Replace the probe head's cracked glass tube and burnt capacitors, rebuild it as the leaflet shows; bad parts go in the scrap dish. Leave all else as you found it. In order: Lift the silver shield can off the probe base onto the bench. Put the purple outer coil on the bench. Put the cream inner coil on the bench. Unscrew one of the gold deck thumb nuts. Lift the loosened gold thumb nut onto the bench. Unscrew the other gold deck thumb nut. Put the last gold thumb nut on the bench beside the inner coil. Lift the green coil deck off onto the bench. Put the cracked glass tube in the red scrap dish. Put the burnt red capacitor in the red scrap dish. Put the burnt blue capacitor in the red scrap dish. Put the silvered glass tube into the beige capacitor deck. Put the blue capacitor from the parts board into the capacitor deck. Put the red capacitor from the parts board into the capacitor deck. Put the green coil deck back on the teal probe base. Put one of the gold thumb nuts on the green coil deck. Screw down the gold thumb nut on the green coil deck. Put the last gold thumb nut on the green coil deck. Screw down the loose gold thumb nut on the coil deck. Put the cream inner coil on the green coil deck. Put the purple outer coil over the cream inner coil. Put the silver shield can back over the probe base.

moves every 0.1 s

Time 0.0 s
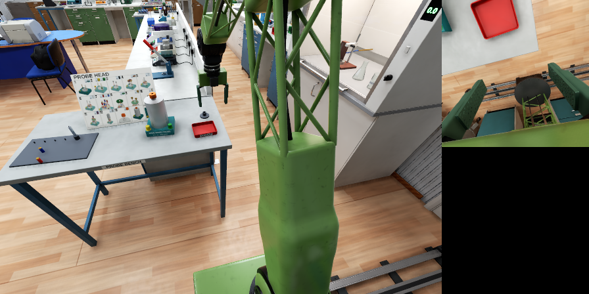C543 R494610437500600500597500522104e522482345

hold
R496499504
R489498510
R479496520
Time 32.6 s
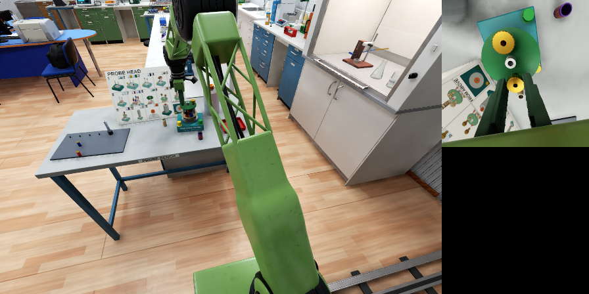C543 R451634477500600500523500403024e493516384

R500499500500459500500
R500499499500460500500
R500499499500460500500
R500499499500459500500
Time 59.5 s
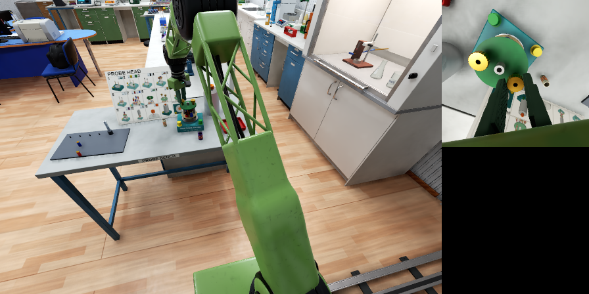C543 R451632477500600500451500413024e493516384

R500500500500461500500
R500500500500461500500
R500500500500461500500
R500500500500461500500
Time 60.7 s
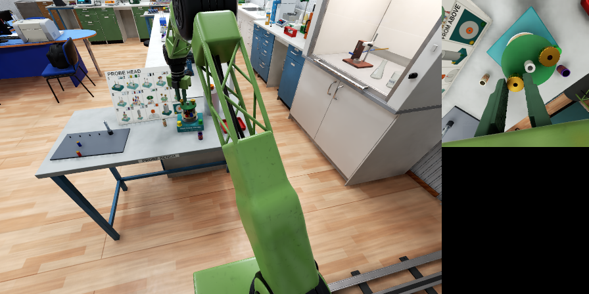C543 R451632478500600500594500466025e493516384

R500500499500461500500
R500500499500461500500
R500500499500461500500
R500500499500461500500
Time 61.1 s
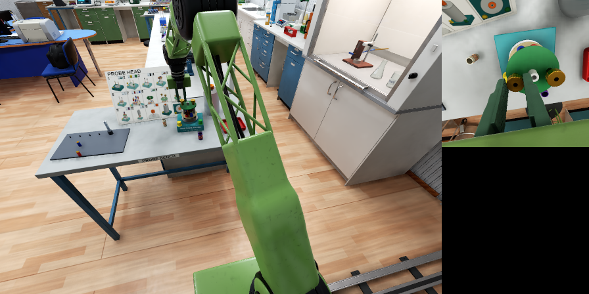C543 R450632478500600501594500533025e493515384

R501501499500461500500
R501501499500461499500
R501501499500461499500
R501501499499460499500
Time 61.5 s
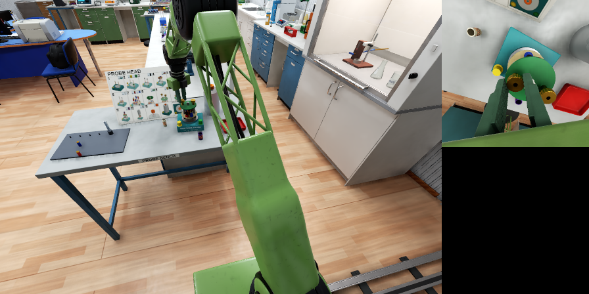C543 R450632478500600501559500581024e493515384

R501501499500460500500
R501501499500461500500
R501501499500461499500
R501501500500461499500
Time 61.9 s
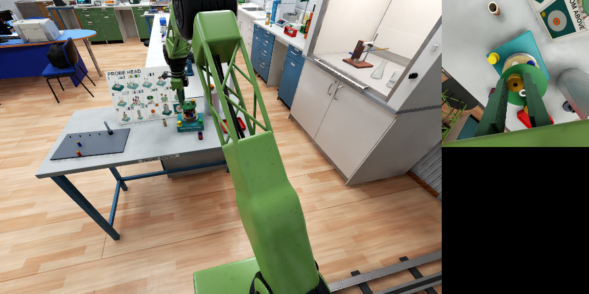C543 R450632478500600500502500600024e493515384

R501501500500461500500
R501501500500461500500
R501501500500461499500
R501501500500461500500
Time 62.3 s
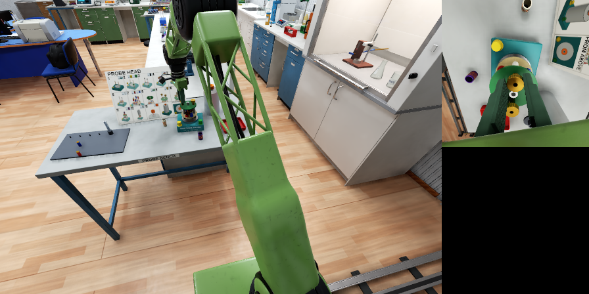C543 R450632477500600500445500584024e493516384

R501501500500461500500
R501501500500461499500
R501501500500460499500
R501501500500460500500
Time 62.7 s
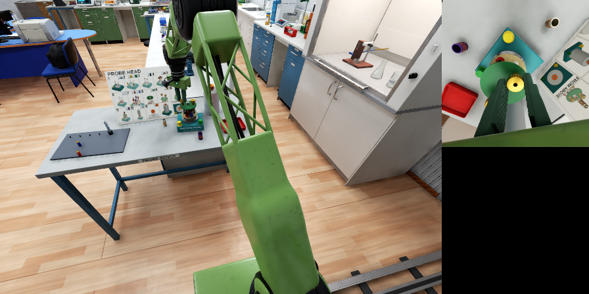C543 R450632477500600500411500545024e493516384

R501501500500461500500
R501501500500472500500
R500501500500488500500
hold
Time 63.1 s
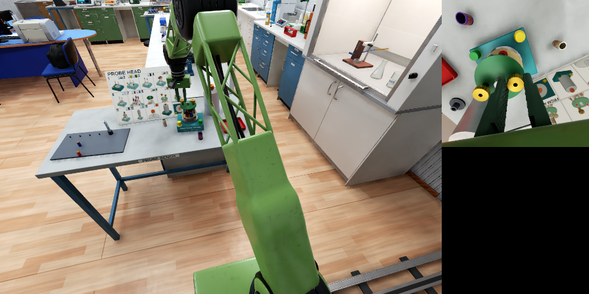C543 R451632477500600500400500498024e493515384

hold
R501501500500500500510
R501501500500500500508
hold
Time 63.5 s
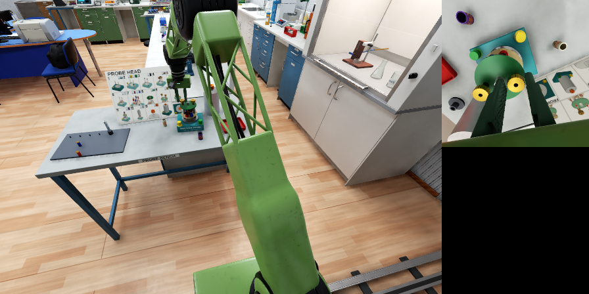C543 R451633477500600500400500497033e493515384

hold
R499500500500504500500
R499500500500519500500
R500500500500533500500
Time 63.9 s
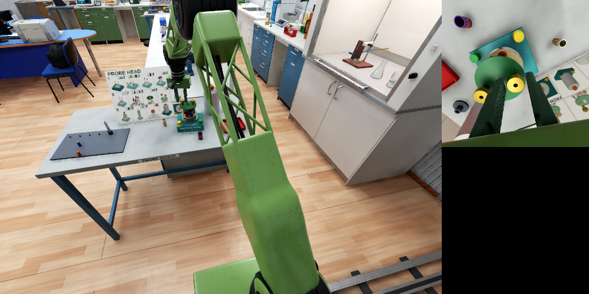C543 R451633477500600500400500510033e493516384

R501500500500538500500
R500500501500539500500
R500500501500539500500
R500500500500539500500
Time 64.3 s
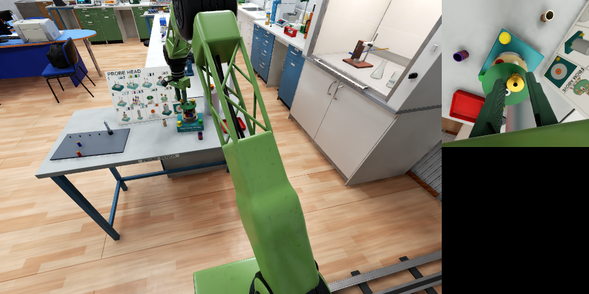C543 R451633478500600500423500564033e493516384

R500500499500539500500
R500500500500539500500
R500500500500539500500
R500500500499539500500
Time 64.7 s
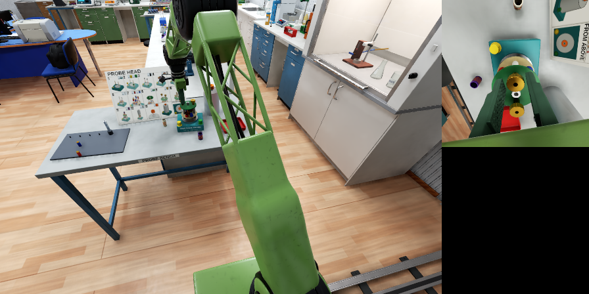C543 R451633477500600500473499596033e493515384

R500500500499539500500
R500500500500540500500
R500500500500540500500
R500500500500539500500
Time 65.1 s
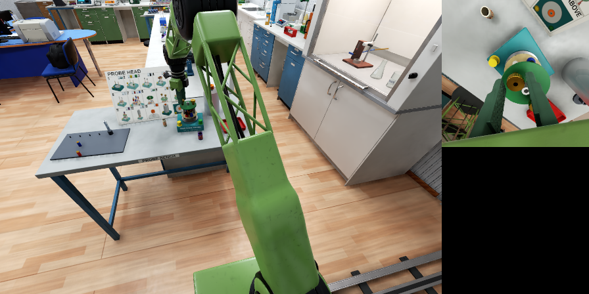C543 R451632477500600500526500597033e493516384

R500500500500539500500
R500499500500539500500
R500500500500539500500
R500501500500539500500
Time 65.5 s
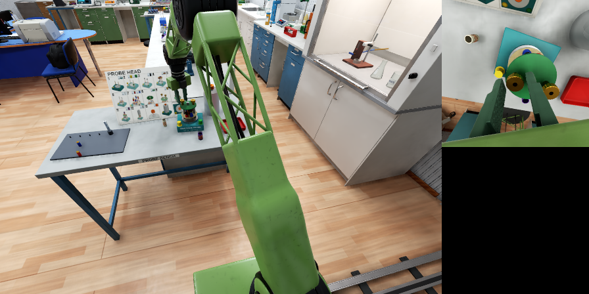C543 R451633477500600500581500559033e493516384

R500500500500539500500
R500500500500539500500
R500500500500539500500
R500500500500539500500
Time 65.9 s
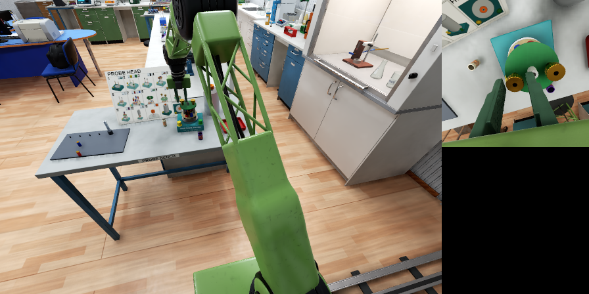C543 R451633477500600500599500510033e493516384

R500500500500539500500
R500500500500539500500
R500500500500539500500
R500500500500539500500
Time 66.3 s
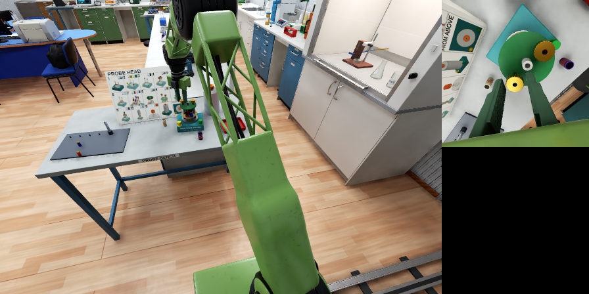C543 R451632477500600500584500446033e493516384

R500500500500539500500
R500500500500539500500
R500500500500539500500
R500500500500539500500
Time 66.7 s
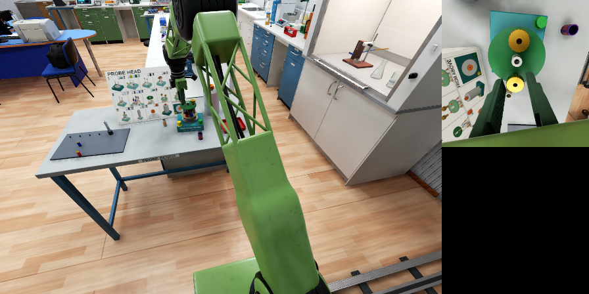C543 R451633477500600500538500408033e493516384

R500500500500537500500
R500500500500524500500
R500499500500509500500
hold
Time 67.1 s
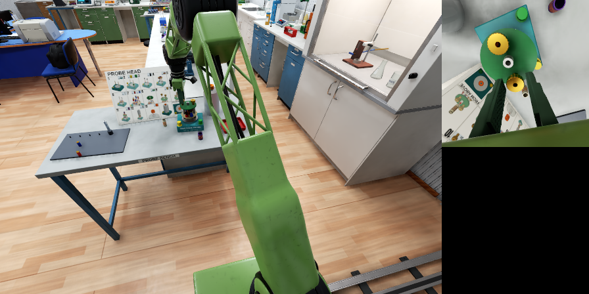C543 R451632477500600500502500400033e493516384

R500500500
R500501500500500500485
hold
R500500500
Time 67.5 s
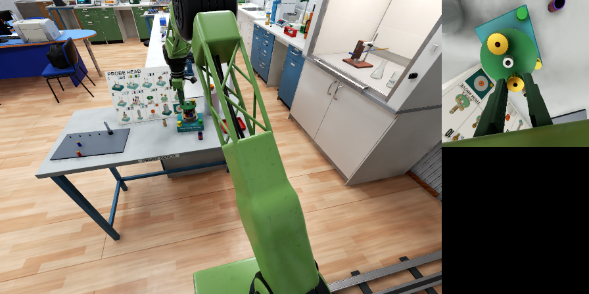C543 R451632477500600500502500400025e493516384

hold
R500500500500498500500
R500500500500484500500
R500500500500469500504
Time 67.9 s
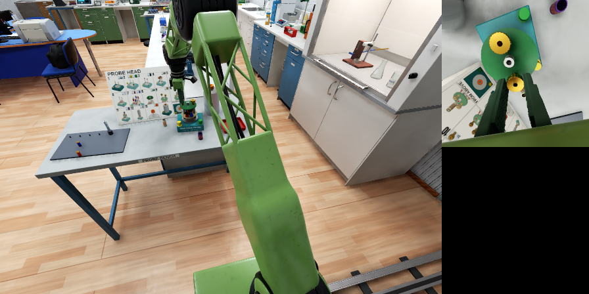C543 R451632478500600500512500401024e493516384

R500500500500462500500
R500500500500461500500
R500500500500461500500
R500500500500461500500
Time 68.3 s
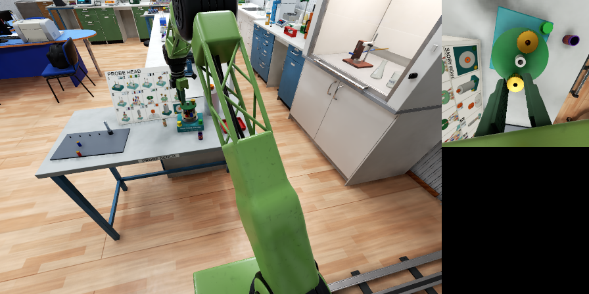C543 R451632478500600500566500425024e493516384

R500500500500461500500
R500500499500461500500
R500500499500461500500
R500500499500461500500
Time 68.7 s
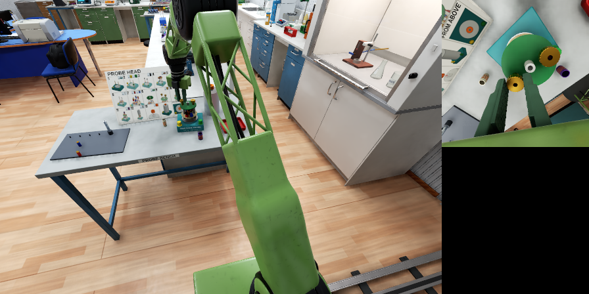C543 R451632478500600500597500475024e493515384

R500500499500461500500
R500500499500461500500
R500500499499461500500
R501500499499460500500
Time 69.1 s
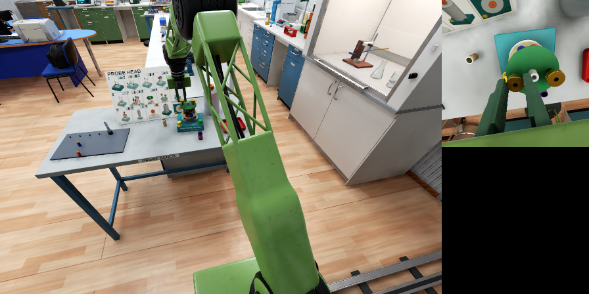C543 R450632478500600500594500534024e493516384

R501500499500460500500
R500500499500461500500
R500500499500461500500
R500500499500461500500
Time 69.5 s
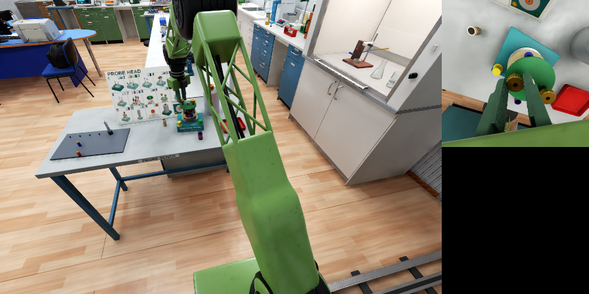C543 R450632478500600500557500582024e493515384

R501500500500461499500
R501500500500461499500
R500500500500461500500
R500500500500461500500
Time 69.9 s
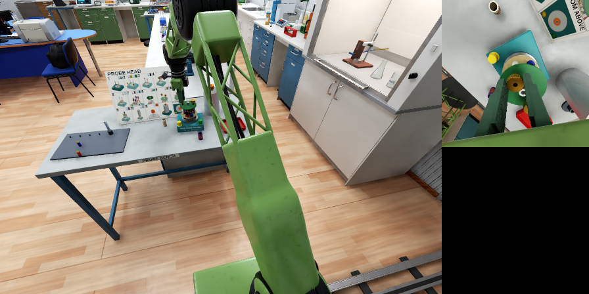C543 R450632478500600500501500600024e493516384

R501500500500461500500
R501500500500461500500
R500500500500461500500
R500500500500461500500
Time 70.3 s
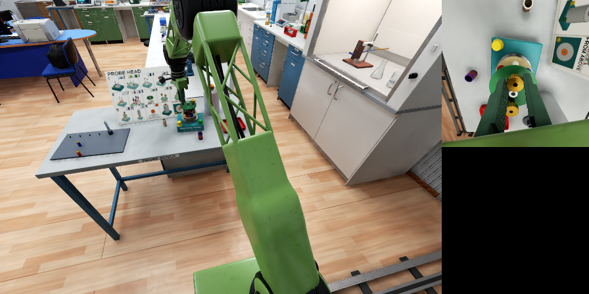C543 R451632478500600500444500583024e493516384

R500500500500461500500
R500500500500461500500
R500500500500460500500
R500500500500460500500
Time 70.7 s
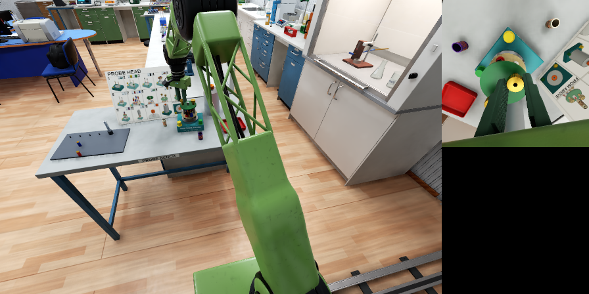C543 R451632477500600500407500536024e493516384

R500500500500462500500
R500500500500473500500
hold
R500500500500498500500
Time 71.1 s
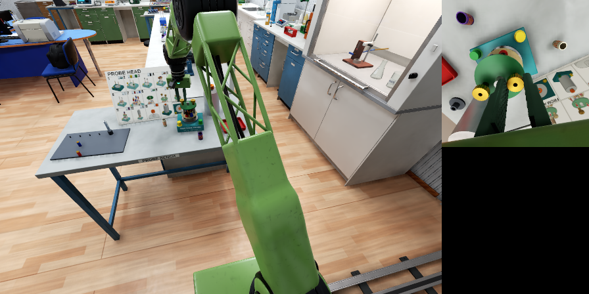C543 R451632478500600500400500498024e493516384

hold
hold
R500499500
R500498500
R500497500
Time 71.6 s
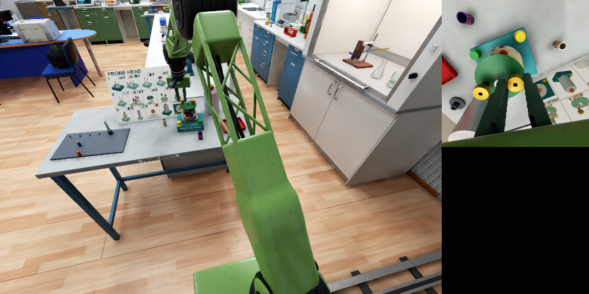C543 R451632478500600500400500497024e493516384

R500497500
hold
R500499500
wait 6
R500501500
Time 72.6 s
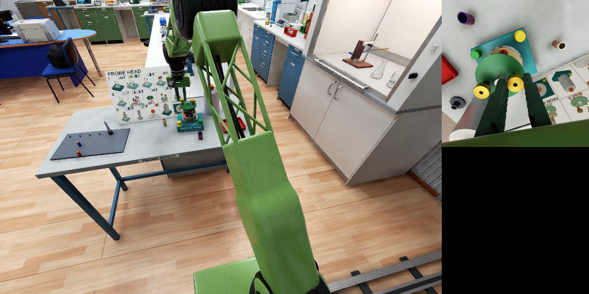C543 R451631478500600500400500498024e493515384

hold
hold
hold
R500491499
R500483499500502500500
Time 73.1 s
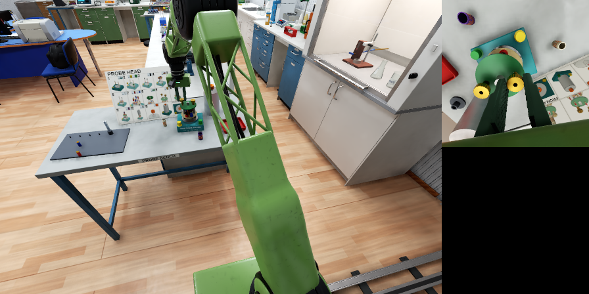C543 R451630477500600499400500498024e493515383

R498481496501510500500
R495488492500519500500
R493498488500527500500
R493508487500532500500
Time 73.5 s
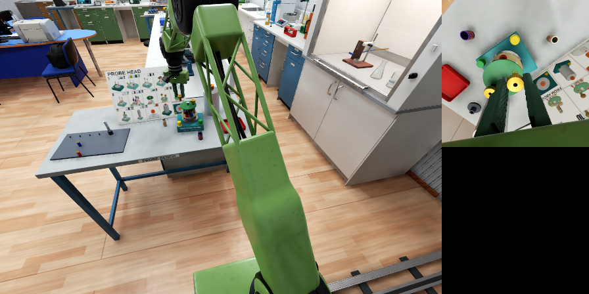C543 R449625474500600500403500524024e493512380

R492513486500534500500
R491514486500535500500
R492515485500535500500
R492515486500535500500
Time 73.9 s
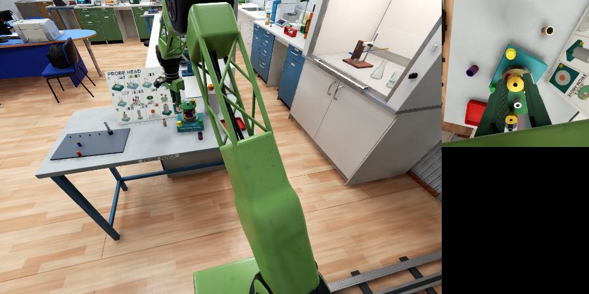C543 R445631468500600500429500570024e491511378

R492515486500535500500
R492516485499535500500
R492515485500534500500
R492515486500534500500
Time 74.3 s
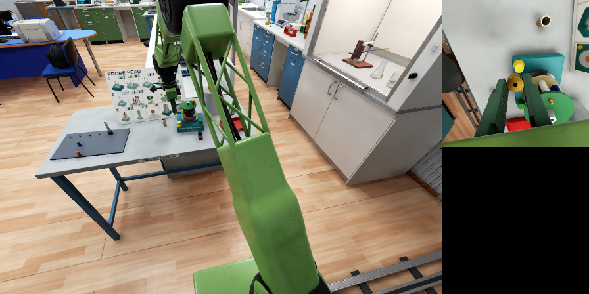C543 R442638461500600500475500597024e487511376

R492514486500535500500
R492515486500535500500
R491515486500535500500
R492516485500535500500
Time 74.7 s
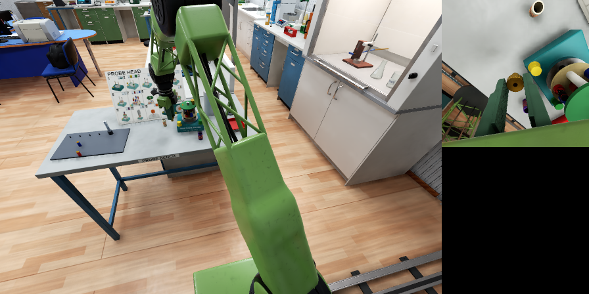C543 R438645455500600500528500596024e484512375

R492516486500535500500
R492515485500535501500
R492516486500534501500
R493517487499532500500
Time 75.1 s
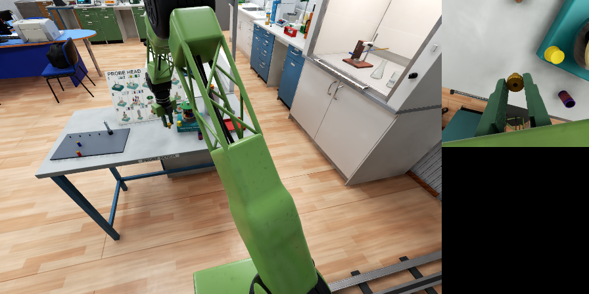C543 R434652449500600501573500568024e480513374

R494519489499527500500
R495519492500520500500
R497518494500513500500
R498517497500507500500
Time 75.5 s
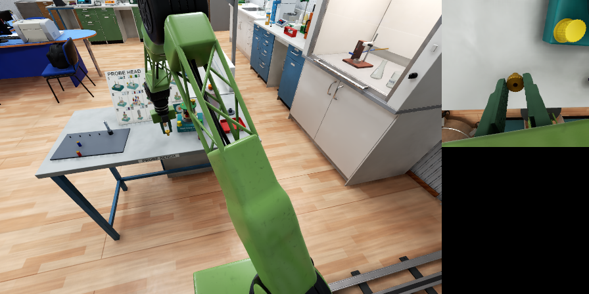C543 R432661445500600500591500541024e477516376

R499513499500503500500
R500508500
R500503500
hold
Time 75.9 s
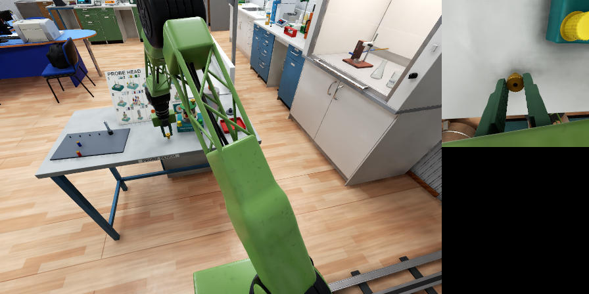C543 R432665444500600500592500539024e476518377

hold
hold
hold
R500504500
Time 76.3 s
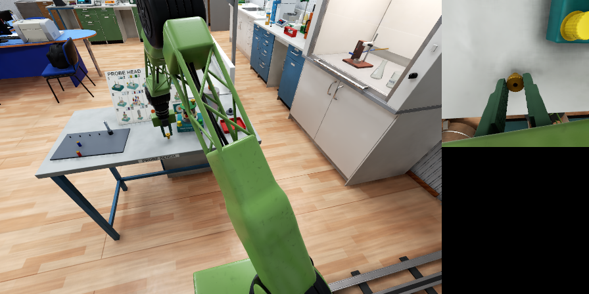C543 R432665445500600500592500539024e476518377

R500508500
R500508500500501500500
R500505500
R500503500
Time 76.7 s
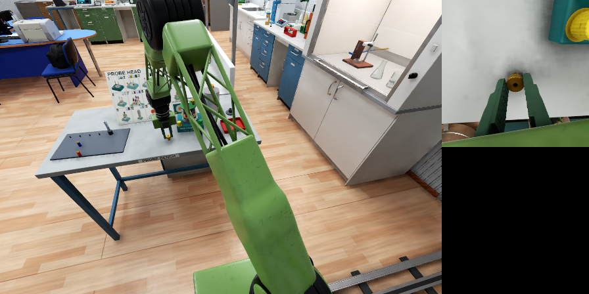C543 R432668445500600500592500538024e475520378

R500502500500500500510
R500500500500500500508
hold
hold
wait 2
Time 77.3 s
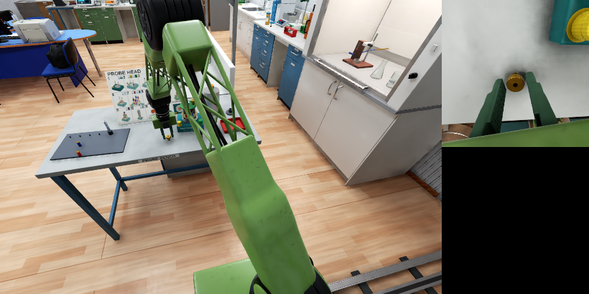C543 R432668445500600500592500538033e475520379

R500490500
R500479500
R500464499
R500454501500501500500
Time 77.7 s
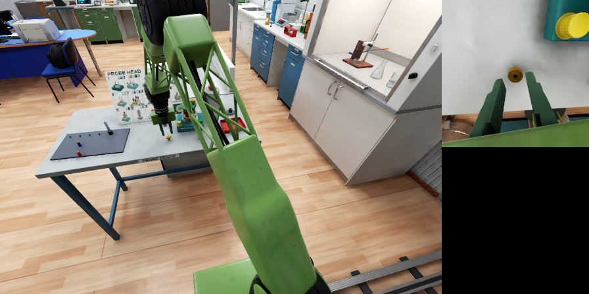C543 R432659444500600500592500538033e477515375

R503450503500508500500
R506453505500518500500
R508463508500527500500
R509472510500533500500
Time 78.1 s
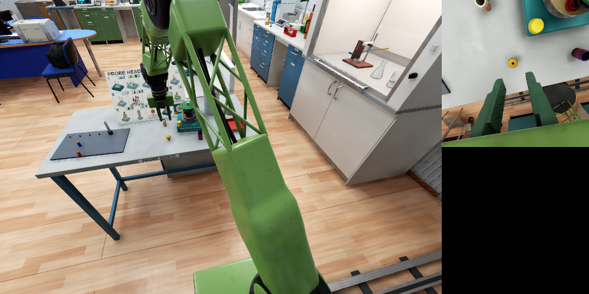C543 R434639447500600500599500514033e483506368

R510480512500535500500
R511483512500536500500
R512486513500536500500
R513488514500536500500
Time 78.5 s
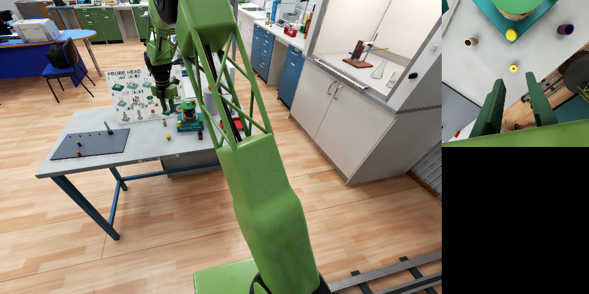C543 R439631452500600500592500460033e488504368

R514491515500536500500
R515495516500536500500
R516498517500536500500
R517499517500536500500
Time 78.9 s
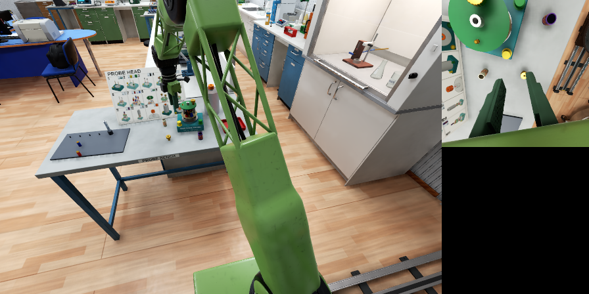C543 R445628458500600500562500421033e492505371

R517500518500536500500
R517500518500536500500
R517500518500536500500
R517500518500536500500
